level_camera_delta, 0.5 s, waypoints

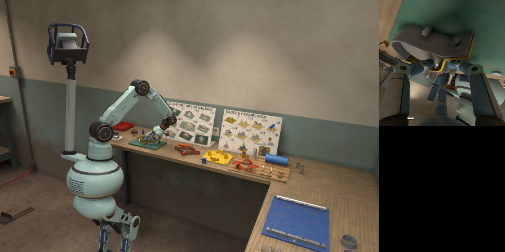R -281 796 1961, -66 75 4, 0 6 -100, 32, tips 0 -26 145, 19 11 147, -21 12 147. Base. Camera 1685, 1 32 95, 100 -3 0

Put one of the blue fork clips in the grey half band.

R517450488504499491497t500504501i500500500m502499500 B500500500
